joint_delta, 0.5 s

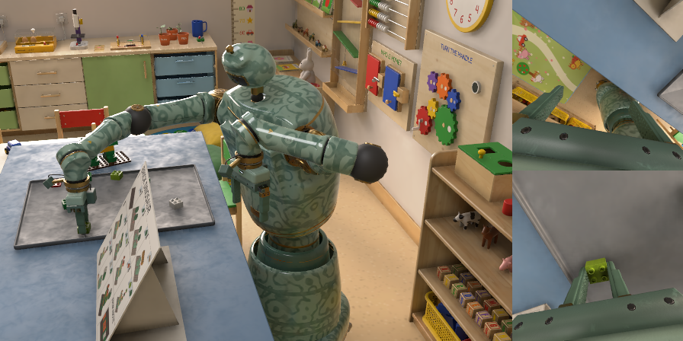R joints 113 5 -103 41 -109 103 34, 698 -99 23, 0 0 -100, -52 -85 0, 31. L joints 162 70 -118 131 158 -119 98, 393 300 163, 0 0 -100, 0 -100 0, 110. Torso joints 153. Base. Camera 1141 1390 893, -52 -74 -43, -82 58 0

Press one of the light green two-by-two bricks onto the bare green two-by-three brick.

R519507498508503518492490 L500500500501500500501500 B500500500
